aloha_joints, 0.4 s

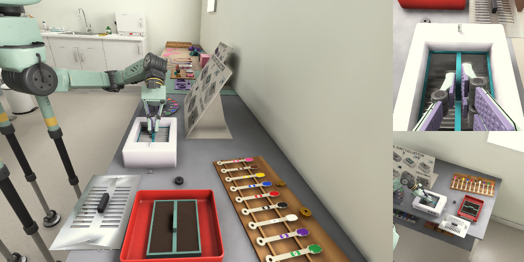R joints -77 73 73 122 69 77 36, 642 -26 82, 13 -68 -72, -98 -18 0, 7. Torso joints 597. Base. Camera 828 -601 415, -5 86 -50, 99 9 5
[-1.352, 1.282, 1.277, 2.126, 1.212, 1.344, 0.634, 0.06, 0.597, 0.000, 0.000, 0.000]

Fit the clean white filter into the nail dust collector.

[-1.351, 1.284, 1.282, 2.126, 1.217, 1.345, 0.631, 0.27, 0.597, 0.000, 0.000, 0.000]
